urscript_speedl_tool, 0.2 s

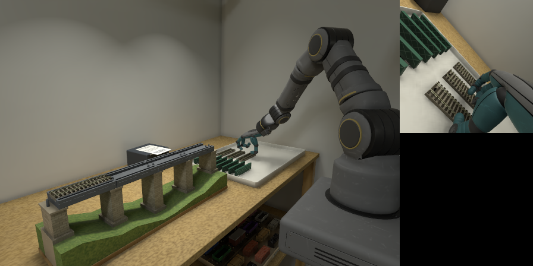R 191 311 975, -9 99 8, -75 -12 65, 23, tips 13 15 91, 13 65 92, 5 37 62. Base. Camera 1181, 0 23 97, 100 1 0

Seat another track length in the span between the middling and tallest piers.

speedl(in_tool([0.001, -0.003, 0.011, 0.00, 0.00, 0.00]), a=5)
rq_move(181)
set_thumb([0.000, 0.000, 0.000])
set_index([0.000, 0.000, 0.000])
set_middle([0.000, 0.000, 0.000])
set_base([0.000, 0.000, 0.00])
